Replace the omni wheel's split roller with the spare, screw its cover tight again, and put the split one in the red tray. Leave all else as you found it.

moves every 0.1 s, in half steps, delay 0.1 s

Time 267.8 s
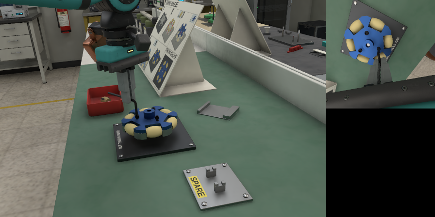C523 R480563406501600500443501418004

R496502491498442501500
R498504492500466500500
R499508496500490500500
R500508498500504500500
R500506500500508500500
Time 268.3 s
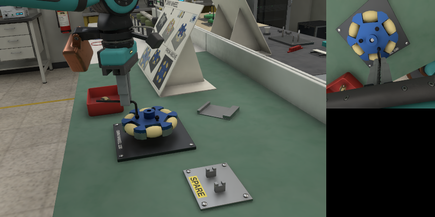C523 R479563404501600500484500401004

R498502500
hold
hold
R499500506500544500500
R505498513500590502500
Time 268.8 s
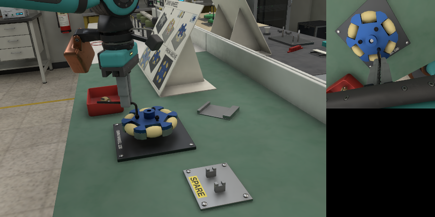C523 R479564404501600500480500402004

R509498518500624502500
R514498518501630502500
R518498514502632499500
R520498511501634499500
R523498505501636498500
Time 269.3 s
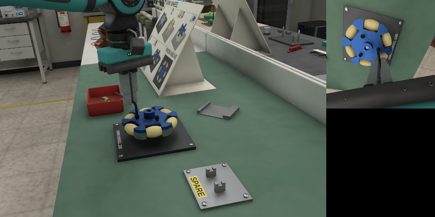C523 R481564407499600499415499448004

R523498500501638498500
R523498495500638498500
R521498490500638498500
R520498484499638498500
R517500482497638499500
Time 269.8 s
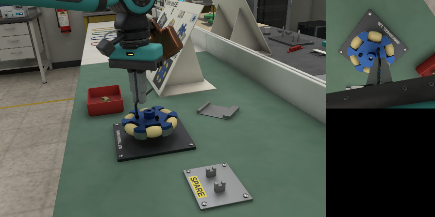C523 R486564407499600500412499548004

R513498478497638500500
R508500476497638500500
R502498472500638500500
R496498472500638500500
R491498474498636500500
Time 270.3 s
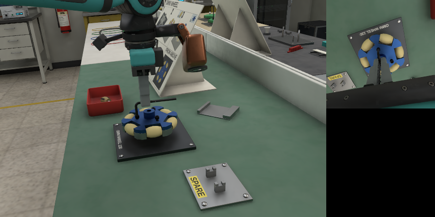C523 R489564403499600501498499600004

R485498476498634500500
R481498480498634501500
R480498485498632501500
R477500489500632503500
R477500492501632503500
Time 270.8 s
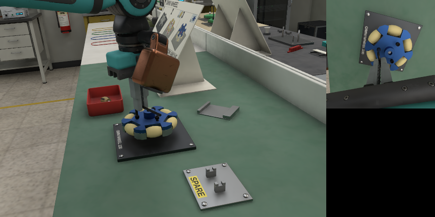C523 R487564398500600501585499553004

R474500496501632503500
R473498502500630502500
R476498507500630502500
R480498511500618502500
R486498509501578502500
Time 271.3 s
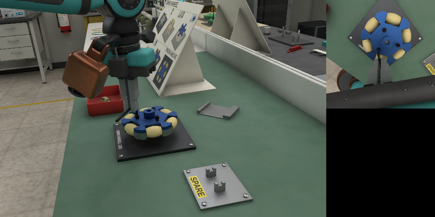C523 R482564398501600500591500458004

R493498505501538502500
hold
hold
hold
R500492497501484499500
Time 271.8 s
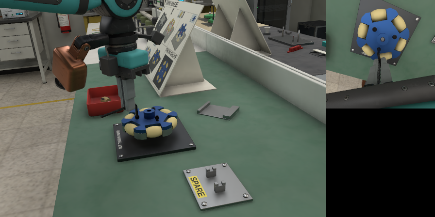C523 R480564399500600500570500429004

R503486494501464499500
R509484492501428499500
R515490490500400500500
R519496492499380498500
R523498496499372498500
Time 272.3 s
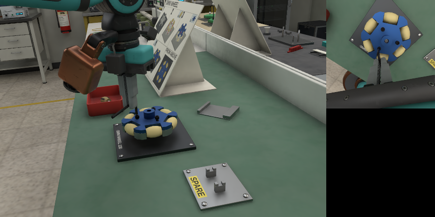C523 R482563398500600501594501467004

R523496501500368498500
R522498505500366498500
R521498510500366498500
R516498513501366498500
R514496516501366498500
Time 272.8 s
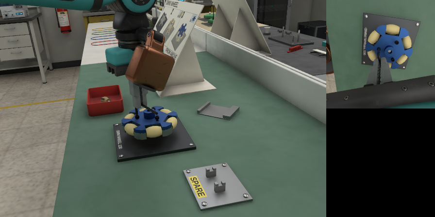C523 R487563399499600500578500562004

R510498521500364500500
R506498523500364500500
R501498523500362500500
R494496523502360500500
R489496522502360500500
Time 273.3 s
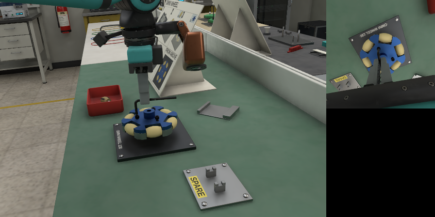C523 R489563404499600499486501599004

R487498519502360501500
R480498517501360498500
R477498512501360498500
R473496508500362500500
R476496501501364502500
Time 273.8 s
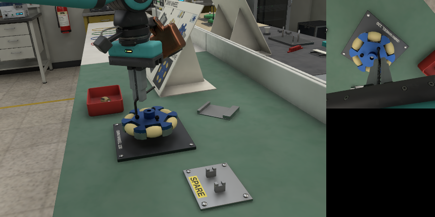C523 R486563407500600499411501545004

R477498498501366502500
R476498493500366500500
R478498488500368500500
R479498483500366500500
R483498482499372502500
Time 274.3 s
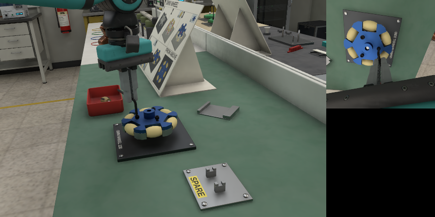C523 R481563407501600500421501439004

R487498482500388500500
R493500486498412501500
R497502488500440500500
R498502492500466500500
R499506496500490500500
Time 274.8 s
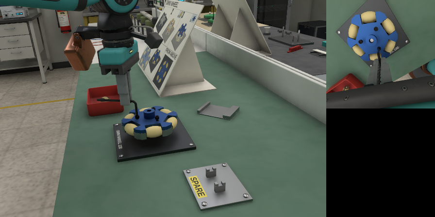C523 R479563404501600500481500402004

R498508498500504500500
R498506500500508500500
R498502500
hold
hold
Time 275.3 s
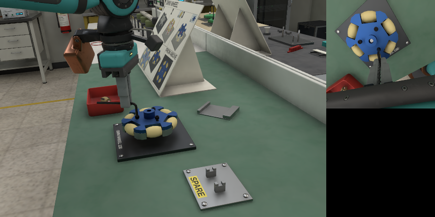C523 R479564404501600500480500402004

R501500506500544502500
R505498513500588502500
R509498518500622502500
R513498519500630500500
R518498515502634499500
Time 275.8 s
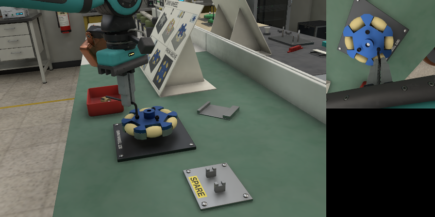C523 R480564406500600499434499424004

R520498511501636499500
R523498505501638498500
R523498500501638498500
R523498495500636498500
R523498490500636498500
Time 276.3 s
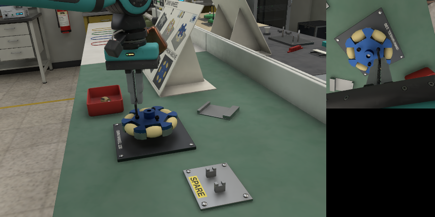C523 R485564408499600500402499518004

R521498486499638498500
R516498480500638500500
R512498477500638500500
R507498475498638499500
R502500472497638501500
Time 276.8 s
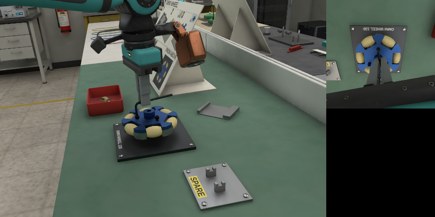C523 R489564405499600501467499594004

R496500472498638501500
R493500474498636502500
R485498476498636500500
R483498479498634501500
R479498483498632501500
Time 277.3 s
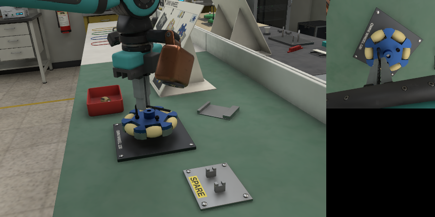C523 R488565399500600501565499576004

R477500489500630503500
R474498493499630502500
R473498498499630502500
R473498502500632502500
R476498507500632502500
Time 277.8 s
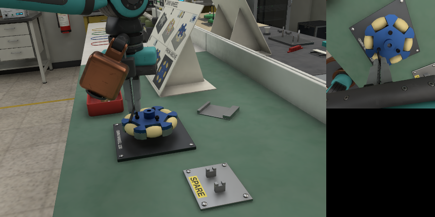C523 R483565397501600500599499486004

R480498511500618502500
R486498509501576502500
R492500503503536500500
hold
hold
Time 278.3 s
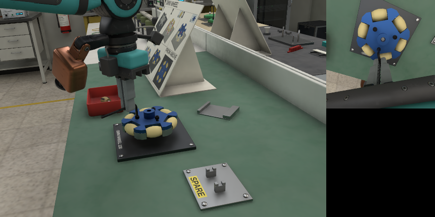C523 R480565399500600500571500430004

hold
R501492499499484501500
R504486496499464501500
R509484492500428500500
R514488491502400499500
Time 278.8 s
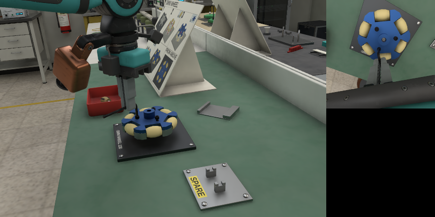C523 R481564399500600500579501439004

R518494491502380499500
R523498497500372500500
R523498501500368498500
R522498505500366498500
R521498508500366498500
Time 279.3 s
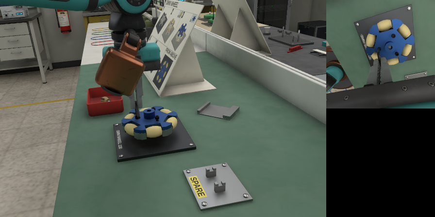C523 R485563398499600501596501527004

R519496512501366498500
R515496517501366498500
R508498520501364499500
R505498523502362499500
R501498523502362499500
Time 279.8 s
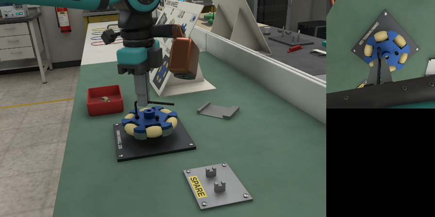C523 R489563401499600500527500596004

R496496523502360500500
R489498521502360500500
R484498521502360501500
R482498518502360501500
R479498513500360500500
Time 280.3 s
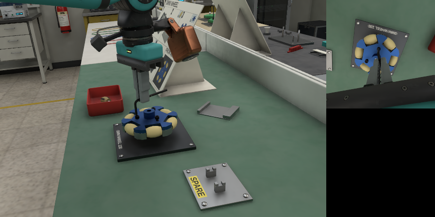C523 R488563406499600500429500570004

R475498507502362499500
R472496502502364499500
R474496496502366501500
R476496493500366500500
R479498490500368500500
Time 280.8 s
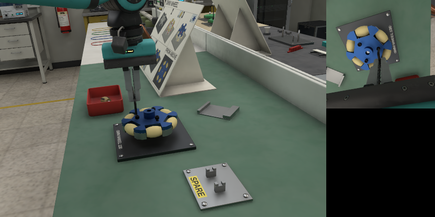C523 R482563408500600500403500474004

R480498486500368500500
R483498482500372500500
R487498482500388500500
R491500484500410500500
R495502489498440501500
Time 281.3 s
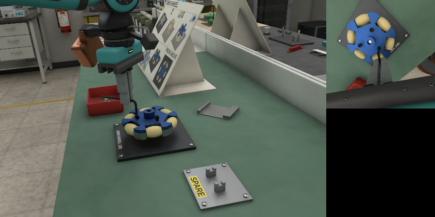C523 R479563405501600500465501406004

R498504492498466501500
R499506496500490500500
R500508498500504500500
R498506500500508500500
R498502500500506500500
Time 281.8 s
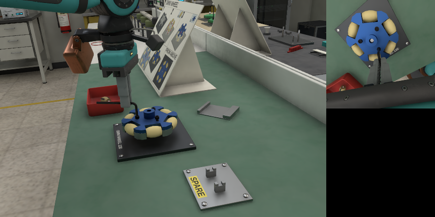C523 R479565404500600500482500402004

hold
hold
R500500500500508502500
R501500506500544502500
R505500513500588500500
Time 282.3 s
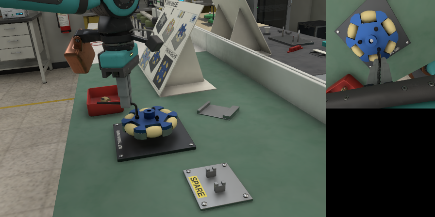C523 R479565404500600500478500402004

R509500518500618500500
R514498518500630500500
R517498515502634499500
R520498511501636499500
R523498505501638498500
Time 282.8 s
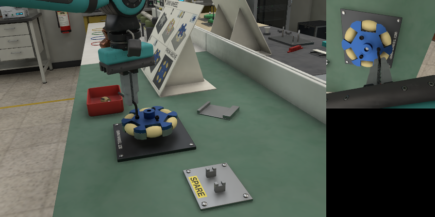C523 R482565408499600499410499456004

R523498500501638498500
R523498495500638498500
R523498490500638498500
R520498484499638498500
R516498480499638498500
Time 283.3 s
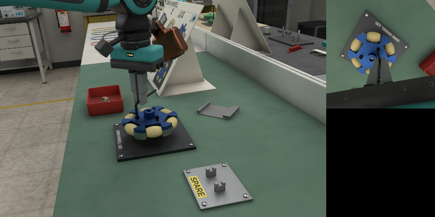C523 R487565407499600500417499556004

R513498478497636500500
R508500473499636502500
R502500472499638502500
R497498472498638500500
R491498474498638500500
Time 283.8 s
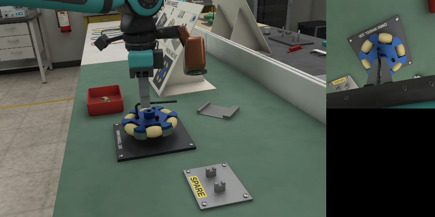C523 R489565402499600501508499600004

R486498476498636500500
R483498479499634503500
R479498483499632503500
R476498488499630501500
R474498493499630502500
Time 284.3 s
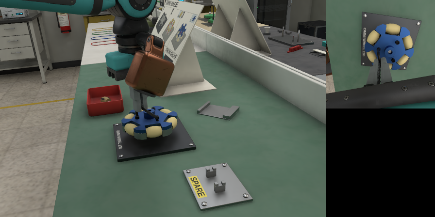C523 R486565398500600501589499545004

R473498498499630502500
R473500503500630502500
R476498507500630504500
R480498511501618504500
R486498508501578502500
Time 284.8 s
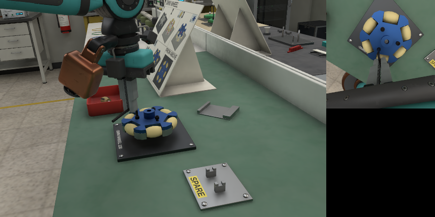C523 R481565398500600500586500450004

hold
R497498500501510501500
hold
hold
R500492497500484500500
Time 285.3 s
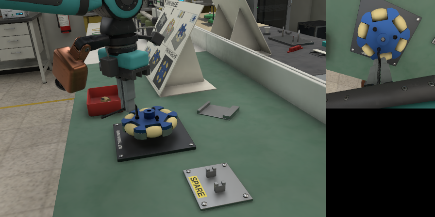C523 R480565399499600501571501430004

R503486494501464499500
R509484492501430499500
R515490490502400499500
R519496492499380498500
R523498497499372498500
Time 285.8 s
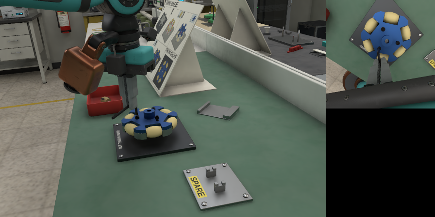C523 R482563398499600501595501468004

R523496501500368498500
R522498503502368498500
R521498508502366498500
R518498514501366498500
R515496517501366498500
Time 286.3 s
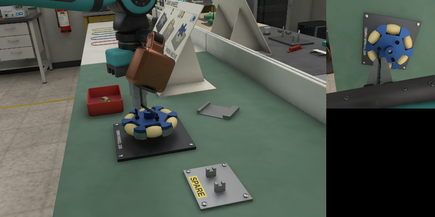C523 R487563398499600501584501554004

R510498521501364499500
R505498523502362499500
R501498523502362499500
R496496523502362500500
R489498523500360500500
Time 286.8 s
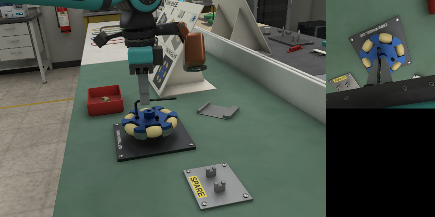C523 R489563403499600500485500599004

R484498521500360500500
R480498517503360499500
R477498512503360500500
R475496507503362500500
R475496503500364500500
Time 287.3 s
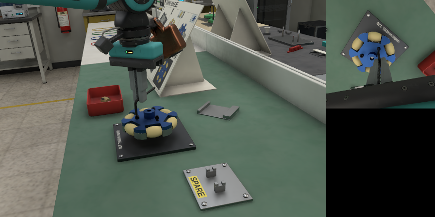C523 R486563408500600499406500535004

R475496498500366500500
R476498493500366500500
R476498488500366500500
R478498485500366500500
R483496482502372501500
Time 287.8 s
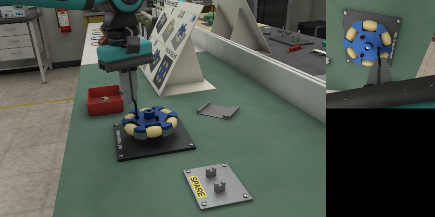C523 R481563407501600500422500438004

R489498483500390503500
R494500485498412501500
R497502488498440501500
R498502492500466500500
R497506497500490500500
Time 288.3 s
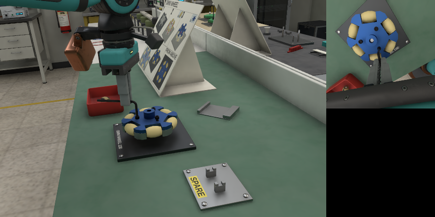C523 R479564404500600500481500402004

R498510500500506500500
hold
hold
hold
R498500500500508500500
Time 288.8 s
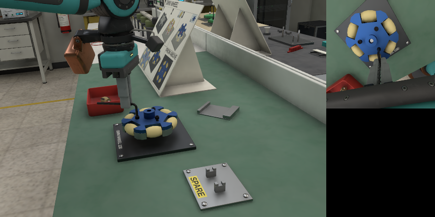C523 R479565404500600500481500402004

R501500506500544500500
R505498513500588500500
R509498518500618500500
R514498518502630499500
R518498515502632499500
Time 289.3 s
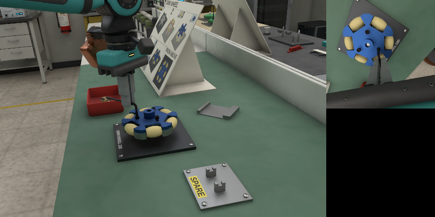C523 R480565406500600499434499425004

R520498511501634499500
R523498505501636498500
R523498500501638498500
R523498495500638498500
R523498488500638498500
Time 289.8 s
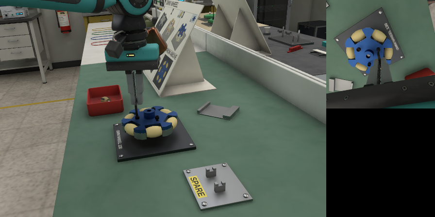C523 R485565408499600499402499518004

R520498484499638498500
R516498480499638498500
R512498477499638498500
R507498475498638499500
R502500472499638502500
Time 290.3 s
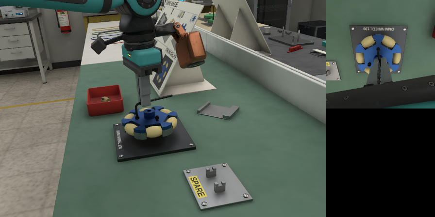C523 R489565405499600500467499594004

R496500472500638502500
R493498474498636502500
R485498476498634500500
R481498480498634501500
R479498483498632501500
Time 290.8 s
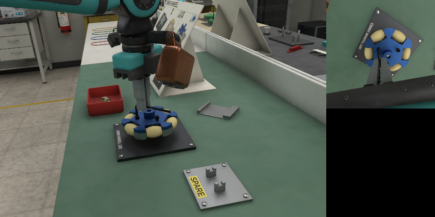C523 R488565399500600501565499576004

R476498488499632501500
R474498493499632502500
R474498496499630502500
R473500502502630502500
R476500507500630502500
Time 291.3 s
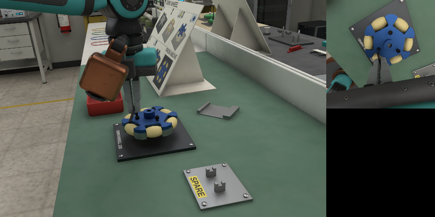C523 R483565397501600500599499486004

R478498511500618502500
R486498509501578502500
R493498505501536502500
hold
hold
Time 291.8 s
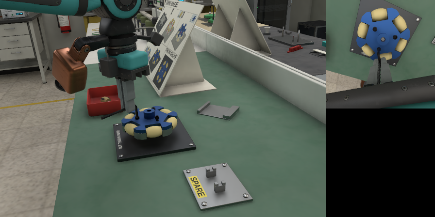C523 R480565399500600500571500430004

hold
R500492497501484499500
R503486494501464499500
R510484490503430500500
R515490490500402500500
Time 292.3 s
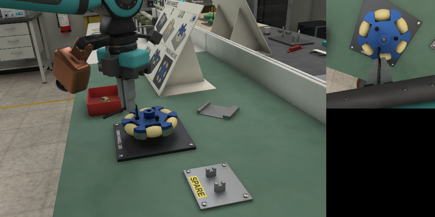C523 R480564399500600500577500436004

R521496491500382500500
R523498497499372498500
R523496501500368498500
R522498505500366498500
R519498509500368498500
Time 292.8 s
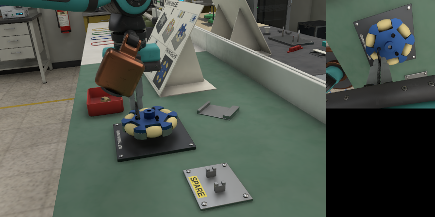C523 R485563398499600500597501526004

R517498511503368499500
R514496516501372498500
R510498515501388499500
R506500515500412500500
R502500510500440500500
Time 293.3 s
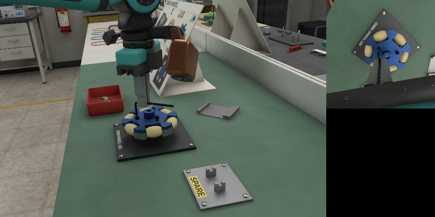C523 R489563401499600500535500594004

R499502504500466500500
R498506500502490500500
R497510496502506500500
hold
hold
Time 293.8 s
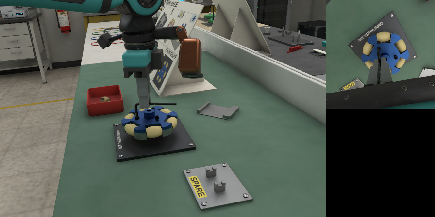C523 R489565402499600501518500598004

hold
R498500498500508500500
R496500491500542500500
R493498485500580500500
R489498480500608500500
